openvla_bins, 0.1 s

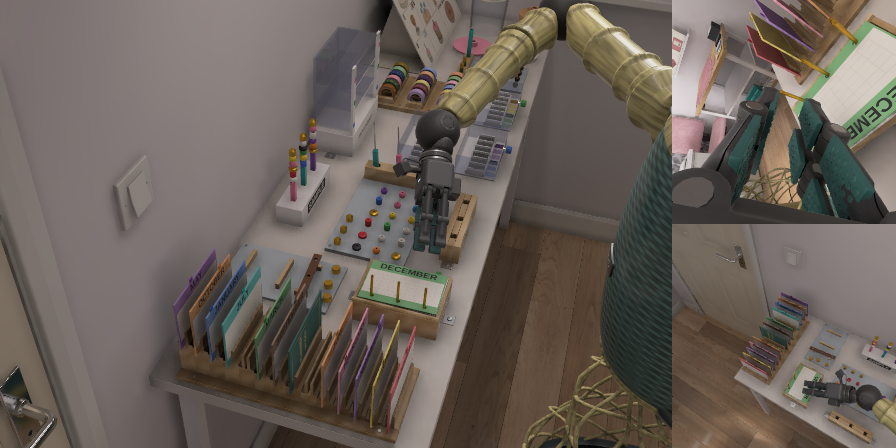R 172 29 1458, -12 91 -40, -16 38 91, 22. Base. Camera 1091, 1 -77 -64

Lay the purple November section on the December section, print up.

123 134 118 138 119 127 50 128 128 128
